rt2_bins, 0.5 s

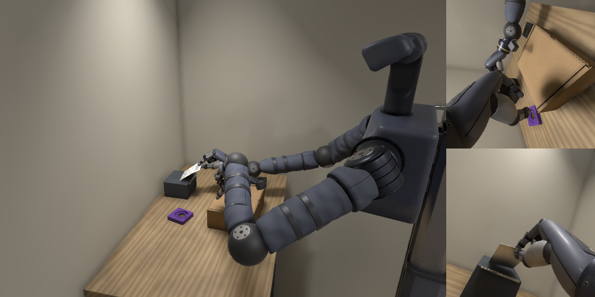R 750 -96 993, 83 38 -42, 43 6 90, 0, tips 15 41 124, 17 52 126, 7 44 64, -10 41 58, -21 41 52. L 553 87 1001, 49 10 -87, -21 98 -1, 12, tips 15 -28 124, 16 -66 125, 6 -43 75, -10 -40 67, -21 -39 59. Base. Camera 31 1006 1618, 45 -81 -39, -87 -48 0

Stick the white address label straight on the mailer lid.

0 70 131 149 145 138 128 255 128 126 128 127 129 128 128 128 128 127 130 127 128 128 128 128 128 128 128 128 128 223 128 128 128 128 128 128 128 128 128 128 128 128 128 128 128 128 128 128
